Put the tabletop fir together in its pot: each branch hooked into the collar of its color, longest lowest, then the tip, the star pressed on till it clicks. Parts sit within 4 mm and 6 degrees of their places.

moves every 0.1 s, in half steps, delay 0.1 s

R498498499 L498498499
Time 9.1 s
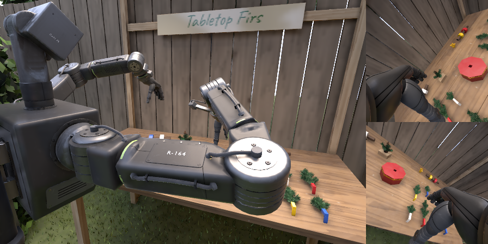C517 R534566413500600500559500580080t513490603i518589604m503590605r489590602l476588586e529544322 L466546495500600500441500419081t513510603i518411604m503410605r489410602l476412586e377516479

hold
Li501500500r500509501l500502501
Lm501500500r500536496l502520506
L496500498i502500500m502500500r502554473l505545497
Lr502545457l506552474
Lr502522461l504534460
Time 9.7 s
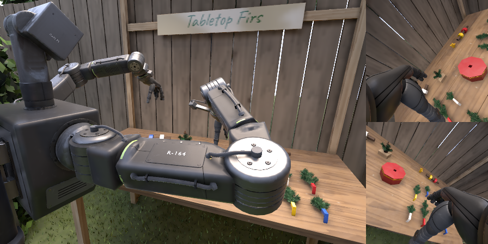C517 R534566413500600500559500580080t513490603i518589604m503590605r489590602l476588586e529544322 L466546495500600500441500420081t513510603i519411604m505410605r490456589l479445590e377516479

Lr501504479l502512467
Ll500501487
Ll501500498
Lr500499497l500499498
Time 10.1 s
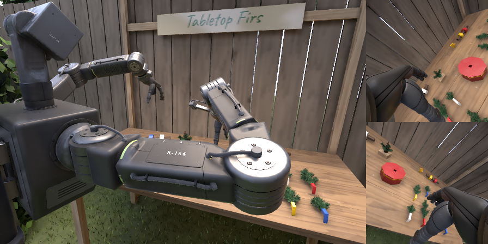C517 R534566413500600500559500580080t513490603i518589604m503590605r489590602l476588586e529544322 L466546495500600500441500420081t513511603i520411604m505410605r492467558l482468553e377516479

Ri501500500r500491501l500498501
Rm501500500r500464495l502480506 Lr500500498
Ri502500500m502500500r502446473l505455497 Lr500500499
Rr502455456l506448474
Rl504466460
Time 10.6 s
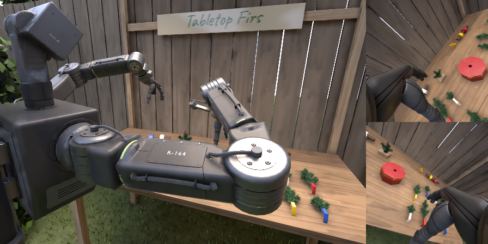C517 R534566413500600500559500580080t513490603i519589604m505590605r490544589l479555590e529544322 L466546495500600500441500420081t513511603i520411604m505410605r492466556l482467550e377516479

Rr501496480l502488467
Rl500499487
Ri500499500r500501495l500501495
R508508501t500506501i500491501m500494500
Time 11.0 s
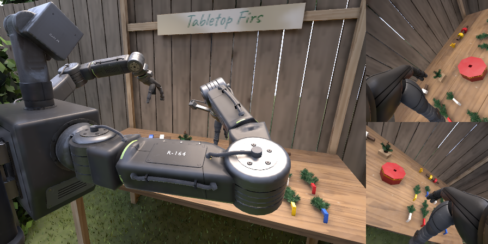C517 R534566413500600500559500580080t513489603i520589604m505590605r492533559l482532552e529544322 L466546495500600500441500420081t513511603i520411604m505410605r492466555l482467550e377516479

R526524504t500511501i500486501m500488500
R553546509t500511501i500486501m500488500
R576566516t500511500i500495500m500489500
R590578522t500505500i500497500m500495500
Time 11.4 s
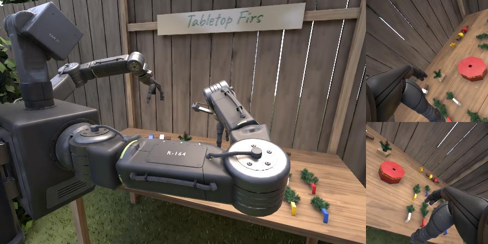C517 R539570414499600500559500580063t513500605i520574606m505578605r492534555l482533550e529546322 L466546495500600500441500420081t513511603i520411604m505410605r492466555l482467550e377516479

R597584527i500501500m500499500
R599588532t500510500i500494500m500496500
R599588534t500502500i500499500m500498500
R589582532t500509500i500496500m500495500
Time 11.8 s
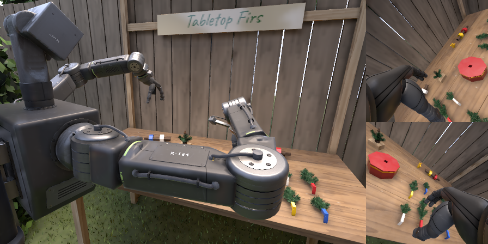C517 R554583418499600500559501581052t513508605i520572606m505573605r492534555l482533550e530549326 L466546495500600500441500420081t513511603i520411604m505410605r492466555l482467550e377516479

R576568525t500497500i500502500m501500500
R553548518i500501500m500501500
R530526510
hold
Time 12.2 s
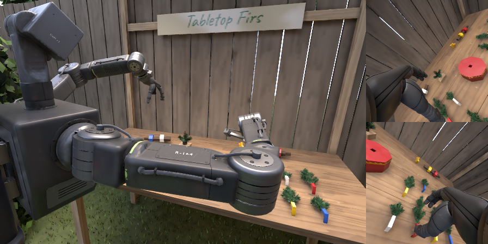C517 R566594422499600500559501581052t513507605i520572606m506572605r492534555l482533550e531552331 L466546495500600500441500420081t513511603i520411604m505410605r492466555l482467550e377516479

hold
hold
R498498499501500498500
hold
hold
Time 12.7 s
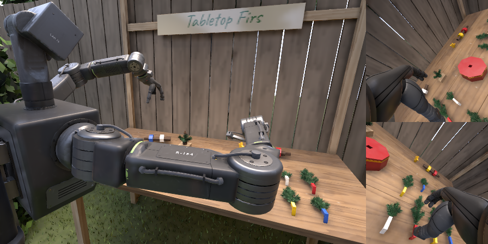C517 R567595423500600500559500581054t513506605i520572606m505573605r492534555l482533550e531552332 L466546495500600500441500420081t513511603i520411604m505410605r492466555l482467550e377516479

B502499501
B509495505
B518490510
B527486515
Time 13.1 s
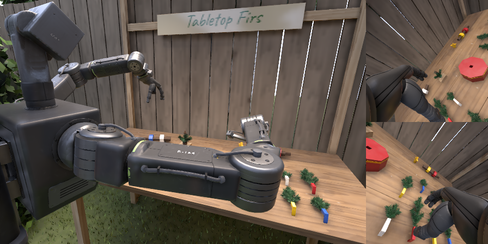C517 R569594427501600500558499581054t513506605i520572606m505573605r492534555l482533550e536552335 L467545497500600500442500419081t513511603i520411604m505410605r492466555l482467550e379516481

B535482520
B542478524
L498498499 B548475527
B552473529
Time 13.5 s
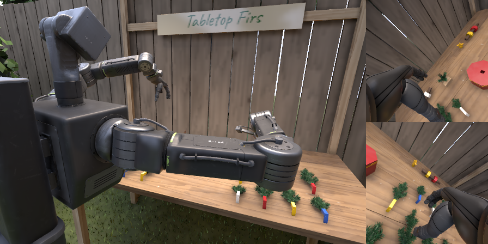C517 R585594450500600500552500586054t513506605i520572606m505573605r492534555l482533550e555552353 L477546512500600500448500414081t513511603i520411604m505410605r492466555l482467550e389516488

B555471531
B557471532
B558471532
B556472531
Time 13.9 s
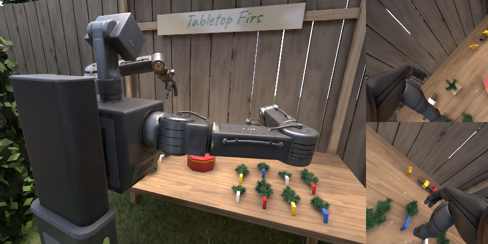C517 R599595476500600500544500590054t513506605i520572606m505573605r492534555l482533550e579552380 L486546529500600500456500410081t513511603i520411604m505410605r492466555l482467550e401516498

B553473529
B548475527
B542478524
B535481520
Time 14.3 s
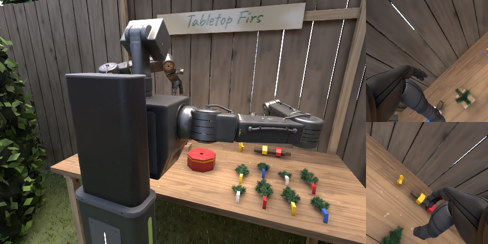C517 R610595502500600500537500593054t513506605i520572606m505573605r492534555l482533550e598552405 L494546546500600500463500407081t513511603i520411604m505410605r492466555l482467550e411516508

B527485515
B519490510
B510495505
hold
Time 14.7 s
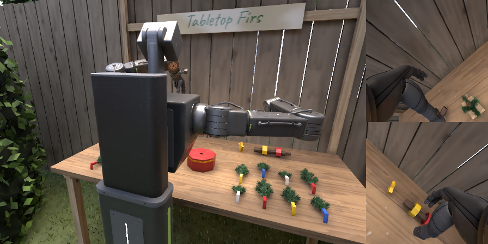C517 R614595513500600500534500594054t513506605i520572606m505573605r492534555l482533550e605552415 L497546553500600500466500406081t513511603i520411604m505410605r492466555l482467550e415516513

hold
hold
hold
R501502503 L499498502500502500500i500501500
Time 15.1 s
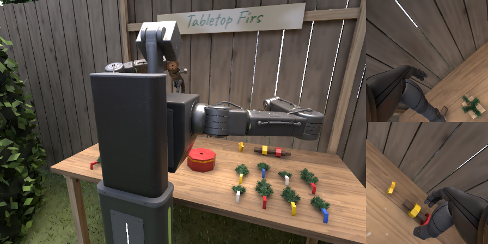C517 R614595513500600500534500594054t513506605i520572606m505573605r492534555l482533550e605552415 L496546553500600500466500406081t513511603i520411604m505410605r492466555l482467550e415516513

R507508505 L496480494500510500500t500494501i500509501m500506500e495484491
R516514509 L490458487500520500500t500489501i500514501m500512500e487472484
R526526515 L486440481500532500500t500489501i500514501m500512500e480460475
R537536521 L481436477500542500500t500488500i500512500m500512500e473458472
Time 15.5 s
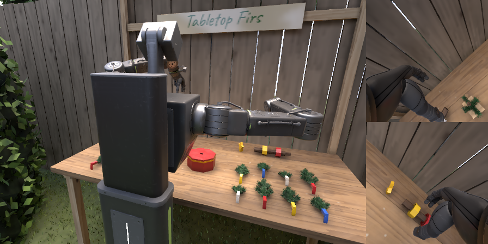C517 R617597515500600500534500594054t513506605i520572606m505573605r492534555l482533550e605553417 L495540551499600500456500410064t513500605i520426606m505422605r492466555l482467550e414513511

R542544524 L477442478500548500500t500488500i500504500m500511500e467462469
R545546527 L474452479501550498500t500494500i500504500m500505500e462472471
R545546527 L470468479501552498500t500495500i500502500m500505500e461490480
R547546528 L467480480499552497500t500492500i500505500l500500499
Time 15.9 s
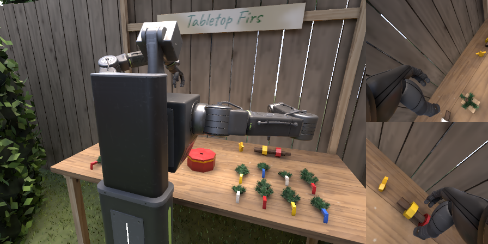C517 R623604519500600500534500594054t513506605i520572606m505573605r492534555l482533550e604556422 L492533549500600500436500423049t513492605i520430606m505429605r492466555l482467550e408508506

R547546528 L464494481498552499500t500498500i500501500m500502500l500501500
R545546527 L461504484498552499500t500491499i500505499m500505499r500500499l500500499
R538540522501502498500 L459514485500552500500t500502500i500499500m500501500r499500500l501500500
R530532517 L457526484500552500500r500500501
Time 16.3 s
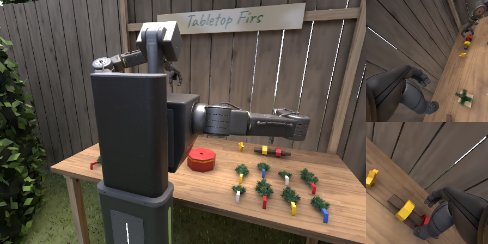C517 R630611523500600500534500594054t513506605i520572606m505573605r492534555l482533550e602559429 L487533546500600500417500444038t513485604i520434605m505434605r492466555l482467550e401512506

R520520510 L457536484500552500500m500498500r500500501
L455546484500552500500
L452556485498552499500m500499500e462548502
L452568485498552499500
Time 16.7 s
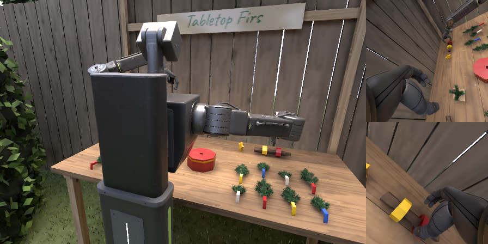C517 R633614525500600500534500594054t513506605i520572606m505573605r492534555l482533550e601560432 L480540544500600500405500469044t513489605i520432606m505432605r492466556l483467550e395520507

L450582484498552499500
L451596482500552500500
L451610482500550500500
L454618481500548500500e466558493
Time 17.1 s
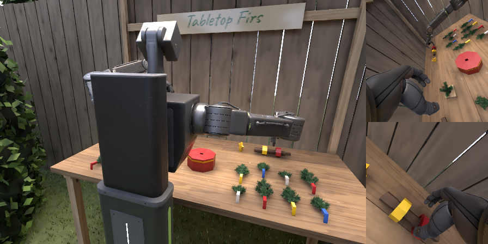C517 R633614525500600500534500594054t513506605i520572606m505573605r492534555l482533550e601560432 L472556541500600500400500500045t513489605i520432606m505432605r492466556l483467550e388529506

L461610484500540500500
L471594486499530502500
L482562491499520502500
hold
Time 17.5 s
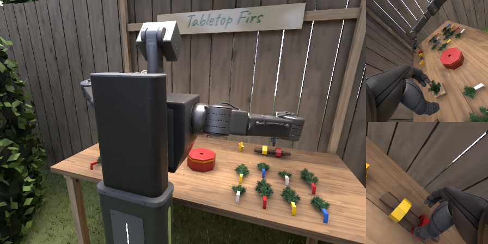C517 R633614525500600500534500594054t513506605i520572606m505573605r492534555l482533550e601560432 L468570540500600500401500516045t513489605i520432606m505432605r492466556l483467550e384536505

L495512496
hold
hold
hold
hold
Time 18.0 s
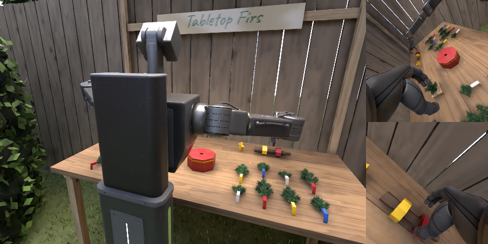C517 R633614525500600500534500594054t513506605i520572606m505573605r492534555l482533550e601560432 L467571539499600500402499518045t513489605i520432606m505432605r492466556l483467550e384537505

hold
L499498497
R496496498
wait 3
R497514501t500503500i500498500m500497500
R498530504t500505500i500496500m500495500
R498546506m500495500
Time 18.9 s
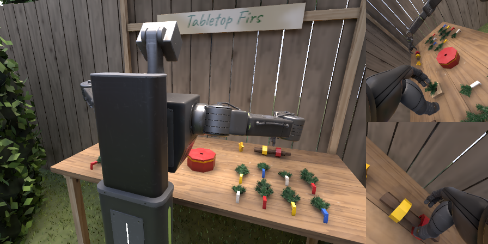C517 R632615525500600500534500594052t513507605i520571606m505572605r492534555l482533550e600561433 L467571539499600500402499518045t513489605i520432606m505432605r492466556l483467550e384537505

R498554506t500504500i500496500m500495500
R498554504t500504500i500495500m500495500
R497550501t500504500i500495500m500495500
R500540500t500504500i500495500m500495500
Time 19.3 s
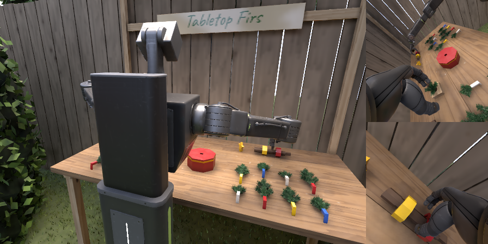C517 R632623526500600500534500594040t513512605i520566606m505565605r492534555l482533550e599565435 L467571539499600500402499518045t513489605i520432606m505432605r492466556l483467550e384537505

R498532499t500504500i500494500m500495500
R498520499t500504500i500494500m500495500
Rt500504500i500494500m500495500
R499504497500500500500t500504500i500494500m500495500
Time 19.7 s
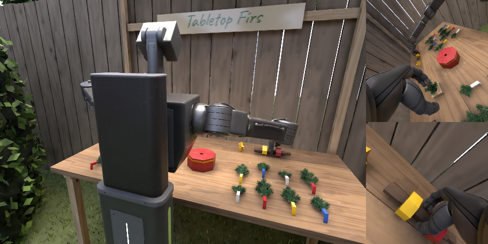C517 R632628526500600500534500594029t513517605i520559606m505559605r492534555l482533550e598567437 L467571539499600500402499518045t513489605i520432606m505432605r492466556l483467550e384537505

R499500497t500505500i500494500m500495500
Rt500505500i500499500m500495500
Rt500505500m500495500
Rt500503499i500496499m500498499
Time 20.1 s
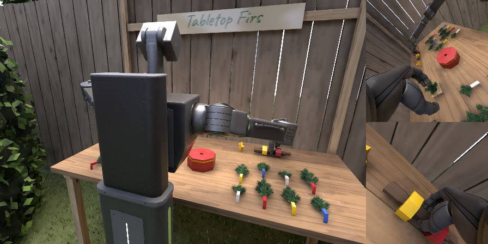C517 R632628526500600500534500594021t513521605i520555606m505554606r492534555l482533550e598567437 L467571539499600500402499518045t513489605i520432606m505432605r492466556l483467550e384537505

Rt500508498i500493499m500496498r500500498l500500499
Rt500509497i499493498m500495497l501500498
R499494497t500511497m500495498r500500497
R497486497i499494498l501500498
R493466497501500503500t501511498r500500498l500500498
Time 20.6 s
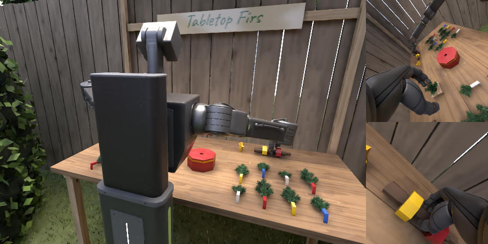C517 R632628526500600500534500594020t512521604i520553605m505554605r492534553l482533548e598567436 L467571539499600500402499518045t513489605i520432606m505432605r492466556l483467550e384537505

R483448493501500507500t501510498r500500498
R456438486503502519500e518470466
R427434477506504528500r500500498l500501498
R398440469507506540500
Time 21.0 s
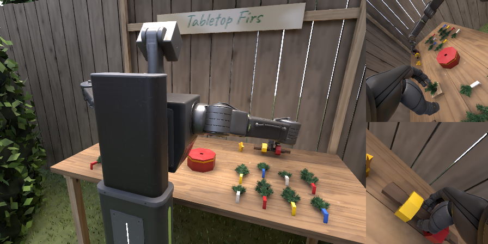C517 R629621525495600501535501594020t512521605i520553605m505554605r492534551l482533546e600563431 L467571539499600500402499518045t513489605i520432606m505432605r492466556l483467550e384537505

R376448464509508547500
R363458465507508551500t502510498r500501498l500501498
R357464465508508553500
R353470468508508555500
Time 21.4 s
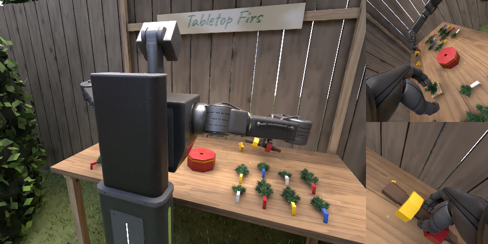C517 R610614520472596506538505592020t513521605i520553605m505554605r492534549l482535544e603561421 L467571539499600500402499518045t513489605i520432606m505432605r492466556l483467550e384537505

R355472469508508553500
R371478473506508548500r500501499
R392482478506506539500
R428486486504504528500
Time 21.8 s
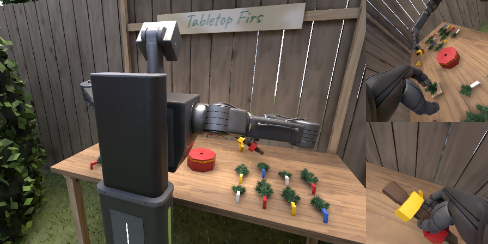C517 R588610516449585512540511591020t513521605i520553605m505554605r492535548l482535543e604561414 L467571539499600500402499518045t513489605i520432606m505432605r492466556l483467550e384537505

hold
hold
R493498497
hold
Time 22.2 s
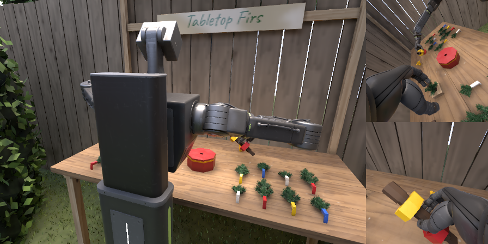C517 R581609515442580514540513590020t513521605i520553605m505554605r492535547l482535543e604561413 L467571539499600500402499518045t513489605i520432606m505432605r492466556l483467550e384537505

hold
hold
hold
R498494499e501492503 L499496497
R498486499e500482504 L499488497e502490501
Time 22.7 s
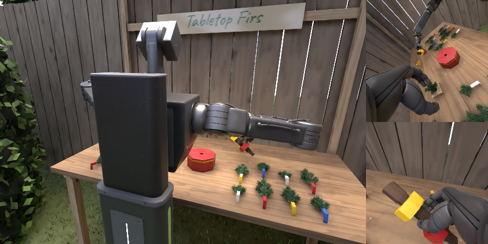C517 R581609515441580514540514591020t513521605i520553605m505554605r492535547l482535543e604561413 L467571539499600500402499518045t513489605i520432606m505432605r492466556l483467550e384537505

R499474497e500472504 L499474497e502476501
R499460497e500460504 L499460497e502462501
R499446497e501452503 L499446497e502452501
R498436499e501448503 L499440497e502448501
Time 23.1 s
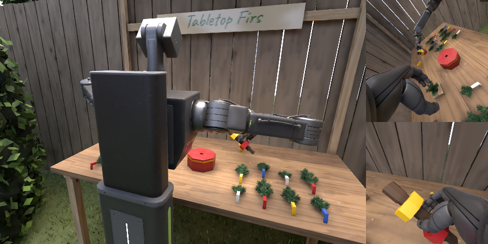C517 R581604515441580514540514591020t513521605i520553605m505554605r492535547l482535543e605555413 L467566539499600500402499518045t513489605i520432606m505432605r492466556l483467550e384532505

R498438499e499450502 L498440499e502448501
R499440497e498448504 L498442499e502446501
R499440497e498444504 L498440499e502444501
R499438497e498442504 L499438497e502442501
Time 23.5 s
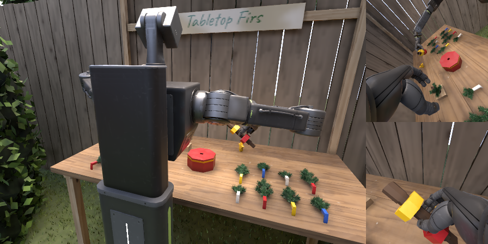C517 R581594515441580514540514591020t513521605i520553605m505554605r492535547l482535543e605547413 L467557539499600500402499518045t513489605i520432606m505432605r492466556l483467550e384523505

R499436497e500440504 L499438497e502440501
R499440497t502511497r500501499e500444504 L499442497e502444501
R498446499e500450504 L499450497e502450501
R498452499e498456504 L498454499e502454501
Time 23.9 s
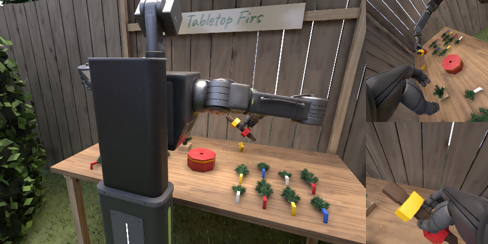C517 R581585515442580514540514591020t513521604i520553605m505554605r492536547l482535543e605538413 L467548539499600500402499518045t513489605i520432606m505432605r492466556l483467550e384515505

R498450499e498454504 L498452499e502452501
R499450497e498452504 L498450499e500450500
R499446497e498448504 L497446497e500448500
R499442497e498444504 L497444497e500446500
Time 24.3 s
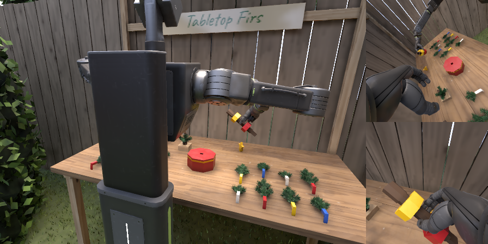C517 R581578515441580514540514591020t513521604i520553605m505554605r492536547l482535543e605530413 L467540539499600500402499518045t513489605i520432606m505432605r492466556l483467550e384507505

R499438497e500442504 L499440497e502442501
R499442497e500446504 L499444497e502446501
R499448497e500452504 L499448497e502450501
R499452497e498456504 L499452497e501454503
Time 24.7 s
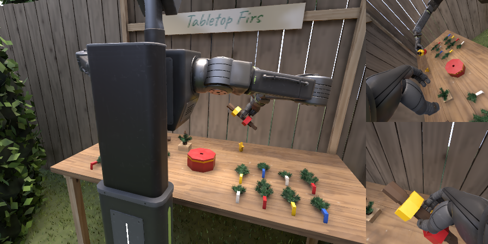C517 R581569515442580514540514591020t513521604i520553605m505554605r492536547l482535543e605522413 L467532539499600500402499518045t513489605i520432606m505432605r492466556l483467550e384498505

R498454499e498452506 L499456497e501452503
R498462499e498456506 L499464497e499456502
R498474499 L498476499e498468499
hold
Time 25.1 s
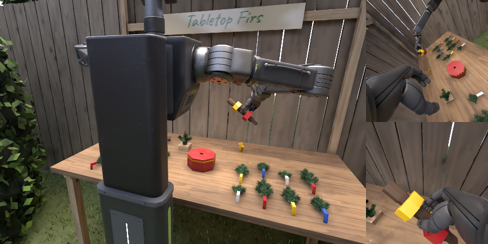C517 R581563515441580514540514591020t513521604i520553605m505554605r492536547l482535543e604515413 L467526539499600500402499518045t513489605i520432606m505432605r492466556l483467550e384492505

hold
L499496497
hold
hold
R477506493501502507500
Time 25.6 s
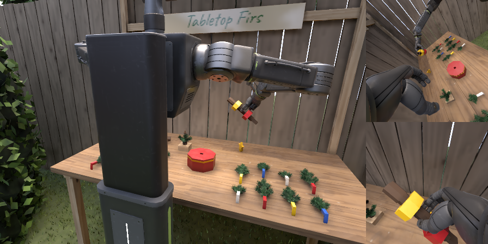C517 R581563515441580514540514591020t513521604i520553605m505554605r492536547l482535543e604515413 L467526539499600500402499518045t513489605i520432606m505432605r492466556l483467550e384491505

R451518487502502516500
R420534480505504526500
R398542475506506533500
R381550473506506537500
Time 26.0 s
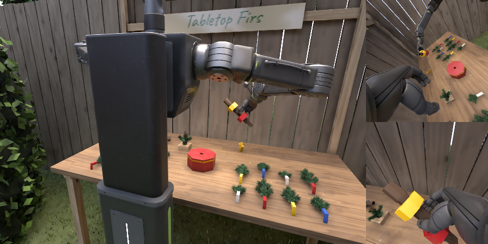C517 R571567513434573517540516590020t513521604i520553605m505554605r492536547l482535543e604517412 L467525539499600500402499518045t513489605i520432606m505432605r492466556l483467550e384491505

R374552470506506539500
R370554468507506542500
R370554468507508542500
R368554470507508542500
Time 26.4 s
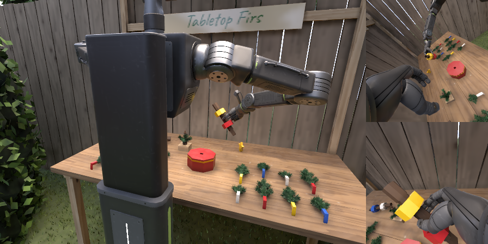C517 R551576509421557522540522589020t513521604i520553605m505554605r492536547l482535543e602524412 L467525539499600500402499518045t513489605i520432606m505432605r492466556l483467550e384491505

R368556470507506542500
R374556470507506542500
R384556472506506537500
R410552476505506530500
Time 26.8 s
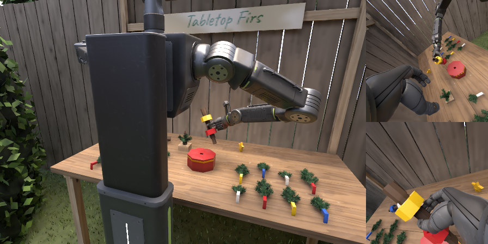C517 R531584505411538526537527589020t513521604i520553605m505554605r492536547l482535543e596540410 L467525539499600500402499518045t513489605i520432606m505432605r492466556l483467550e384491505

R436546482504504521500
R463532489
hold
hold
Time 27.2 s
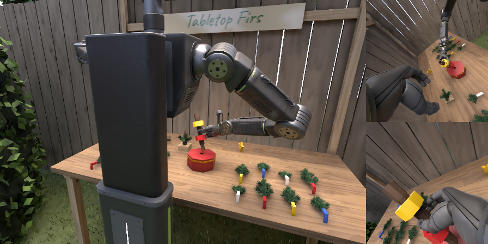C517 R523590504408529528536529589020t513521604i520553605m505554605r492536547l482535543e590549408 L467525539499600500402499518045t513489605i520432606m505432605r492466556l483467550e384491505

hold
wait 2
R499504497500502500500
R499510497500504500500
R499516497
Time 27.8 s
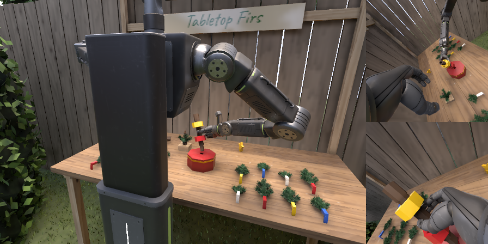C517 R523590504409529528537529588020t513521604i520553605m505554605r492536547l482535543e589550408 L467525539499600500402499518045t513489605i520432606m505432605r492466556l483467550e384491505

R499516497
R498514499
R497510501
R497506503506500502500
